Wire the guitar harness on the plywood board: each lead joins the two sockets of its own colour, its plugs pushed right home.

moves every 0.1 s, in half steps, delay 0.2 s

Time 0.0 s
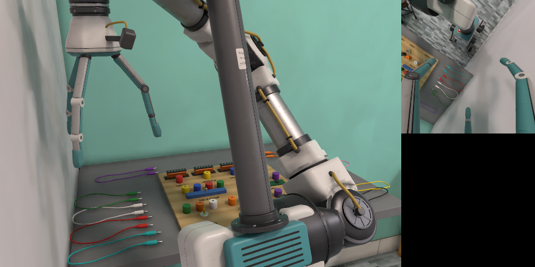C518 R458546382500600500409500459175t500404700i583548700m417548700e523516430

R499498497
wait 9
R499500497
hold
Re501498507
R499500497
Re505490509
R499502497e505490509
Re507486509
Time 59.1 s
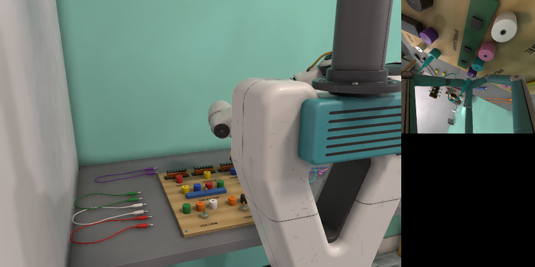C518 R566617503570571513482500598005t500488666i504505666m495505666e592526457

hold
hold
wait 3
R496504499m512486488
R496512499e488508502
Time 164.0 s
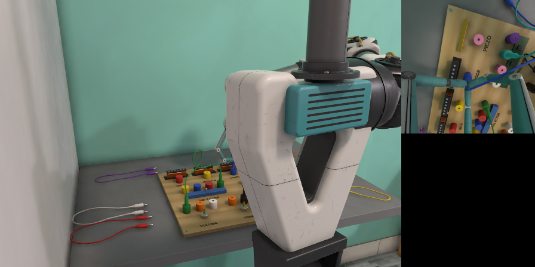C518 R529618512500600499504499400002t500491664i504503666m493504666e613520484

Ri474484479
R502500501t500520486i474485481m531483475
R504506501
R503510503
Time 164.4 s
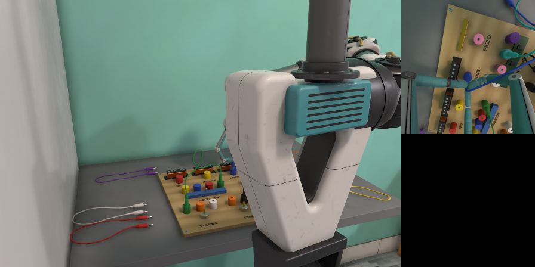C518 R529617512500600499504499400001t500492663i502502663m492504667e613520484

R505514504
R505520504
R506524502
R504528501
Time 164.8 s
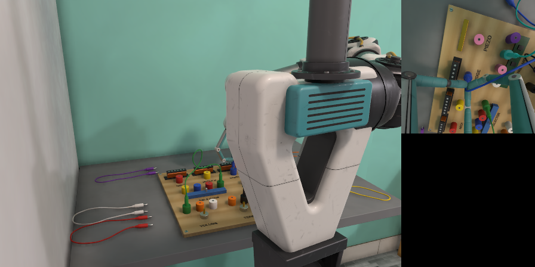C518 R529617512499600500504500400001t500492663i502502662m492504667e613520484

R504530501
R504532501
hold
Ri475484484
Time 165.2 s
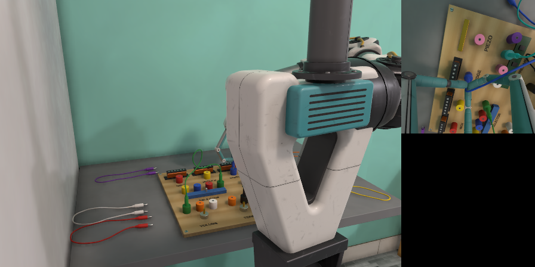C518 R529618513498600501504501400001t500492662i502503661m492505666e614520484

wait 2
R506532500
R509534499
R512534498
R514534497
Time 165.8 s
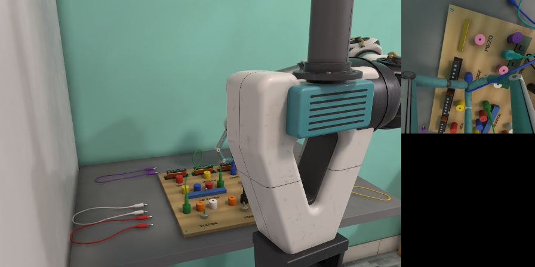C518 R529618513498600501504501400001t500493662i503503661m492505666e614521484

hold
hold
hold
hold
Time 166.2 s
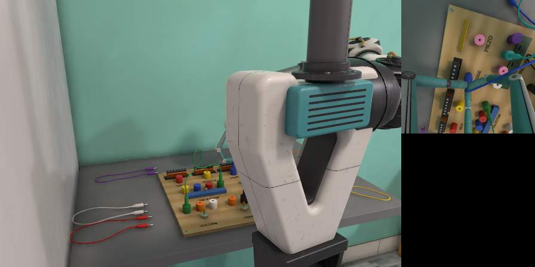C518 R529618513498600501504501400001t500492662i502503661m491505666e614521484

R512534498
R514534497
R517536496
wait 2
R511528500
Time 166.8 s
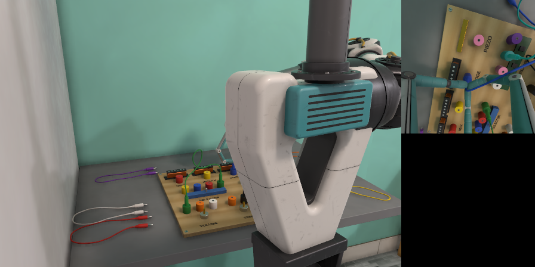C518 R530619512498600501504501400001t500492662i502502662m491504666e615521484

hold
R510528497
R512528496
hold
R515528500
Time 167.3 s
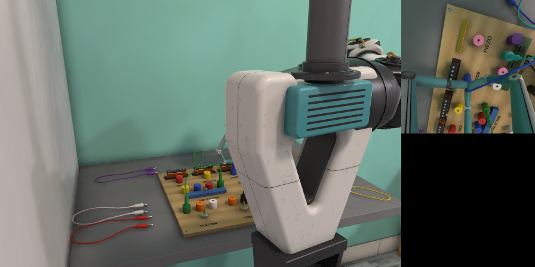C518 R530619512498600501505501400001t500492662i502503662m491505666e615521484

hold
hold
R512528498
hold
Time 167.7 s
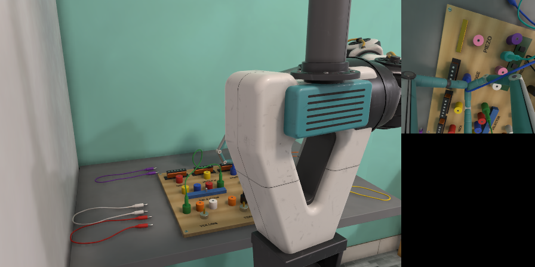C518 R530619512498600501505501400001t500492662i502503662m491505666e615521484

hold
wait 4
R511518500t500518489i477485485m531483479e500498500
R512508498t500510495i487491493m521489488
R511502500t500497502i504501502m504499498
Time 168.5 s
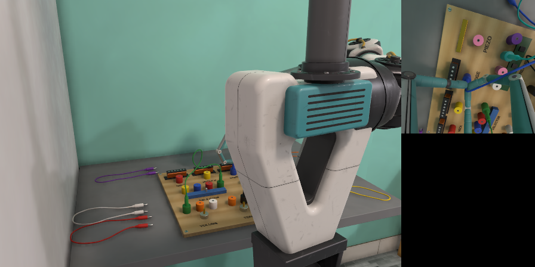C518 R530619512498600501505501400001t500492662i502502662m491505666e615521484

R511496500t500490505i514507505m494505501
R509482499t500488505i516508505m493506501
R507460499500502500500m493506502
R504426495500512500500t500498501i503502501m496503501
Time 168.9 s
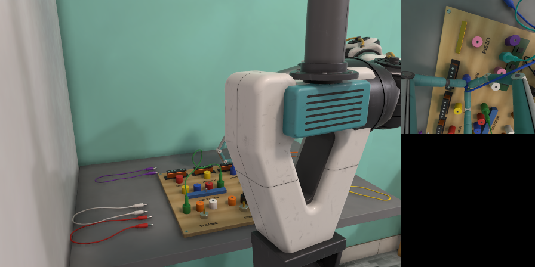C518 R531619512500600500504500400014t500486666i510506665m487506666e615520484

R506406496500524500500m499500500
R514418497500546500500t500501500m501499500e520466487
R522446498500564500500e522474487
R529472499499578497500
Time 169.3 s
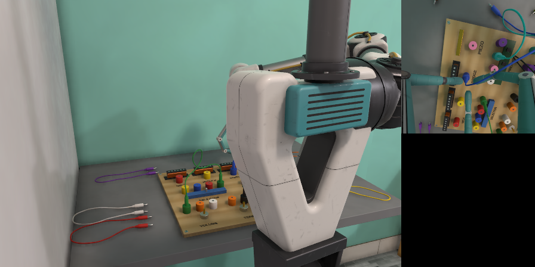C518 R533608513499600500496500400026t500481668i516510667m482510668e617516482

R530484499499584497500
R530490499498584499500
R530492499500584500500
R530492499500584500500e524498488
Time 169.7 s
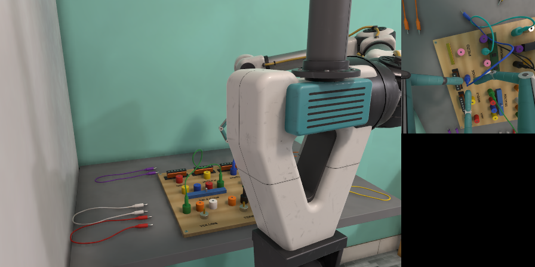C518 R537602513500600500453500412025t500481668i516510667m483510668e621513480

R529494499501586498500e524498488
R528496500500586500500e525496486
R530496499500586500500
R530498499500584500500
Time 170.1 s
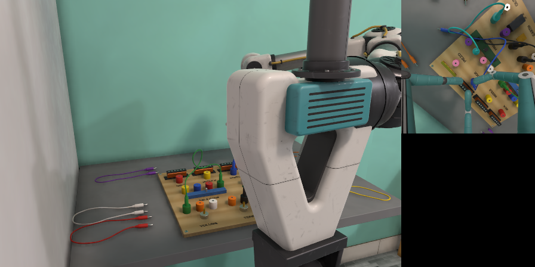C518 R543601513500600500417500445025t500481668i516510667m483510668e626513478

R530496499500584500500
R530496499501584498500
R530498499500586500500e522502487
R530498499498586499500
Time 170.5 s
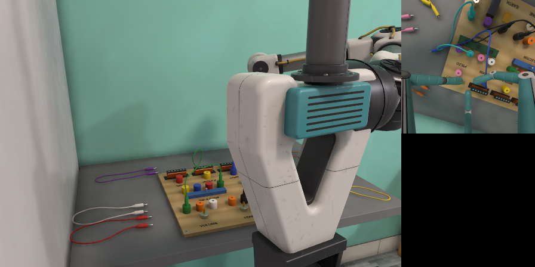C518 R548601513499600500400499491025t500481668i516510667m483510668e630513476

R530498499498586499500
R530500499500584500500
R530500499501584498500
R530500499501584498500e523506486
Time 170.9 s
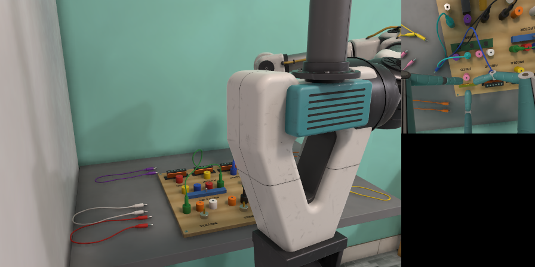C518 R553601514499600499406500535025t500481668i516510667m483510668e634513473

R530498499500586500500e524500484
R529498499500586500500
R529498499500584500500
R530500499500584500500
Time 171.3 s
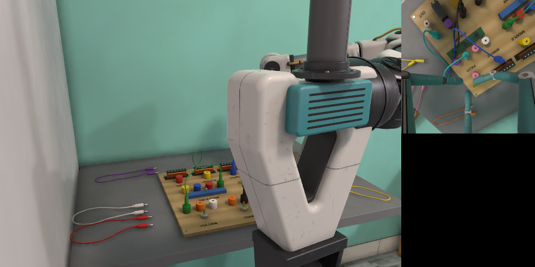C518 R559602514499600500439500579025t500481668i516510667m483510668e638514471

R530500499500584500500
R530502499500586500500
R530502499501586498500e519508486
R530502501501586498500e516504487
